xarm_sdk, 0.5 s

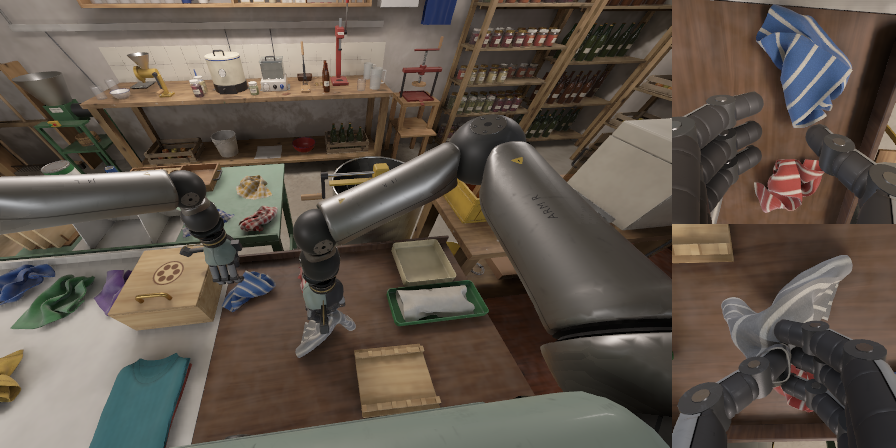R 379 -7 195, 0 -2 -100, -3 100 -2, 0, tips 0 -6 143, 23 3 144, 0 12 147, -23 4 144. L 530 259 190, -1 0 -100, 100 0 -1, 32, tips 0 26 145, 23 -24 147, 0 -24 147, -23 -24 147. Base. Camera 136 -7 781, 68 -8 -73, -11 -99 0
right.set_servo_cartesian([378.8, -7.4, 195.4, -179.1, 0.1, -178.1])
right.set_gripper_position(1)
right.move_thumb(0.0, -6.4, 143.1)
right.move_index(23.0, 2.9, 144.0)
right.move_middle(0.0, 11.5, 147.1)
right.move_ring(-23.0, 3.5, 144.1)
left.set_servo_cartesian([530.5, 258.7, 190.4, -179.6, 0.1, 90.1])
left.set_gripper_position(215)
left.move_thumb(0.0, 25.6, 145.0)
left.move_index(23.0, -23.7, 146.7)
left.move_middle(0.0, -24.1, 146.8)
left.move_ring(-23.0, -23.9, 146.8)
base.move(0.0, 0.0, 0.0)

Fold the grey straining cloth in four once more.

right.set_servo_cartesian([385.7, -14.5, 240.5, -179.1, 0.1, -179.0])
right.set_gripper_position(0)
right.move_thumb(0.0, 1.6, 139.1)
right.move_index(23.0, 2.1, 143.6)
right.move_middle(0.0, 2.2, 143.9)
right.move_ring(-23.0, 3.2, 144.1)
left.set_servo_cartesian([530.6, 258.7, 190.1, -179.6, 0.1, 90.1])
left.move_thumb(0.0, 26.0, 144.9)
left.move_index(23.0, -23.8, 146.6)
left.move_middle(0.0, -24.2, 146.7)
left.move_ring(-23.0, -24.0, 146.8)
base.move(0.2, -0.1, 0.0)
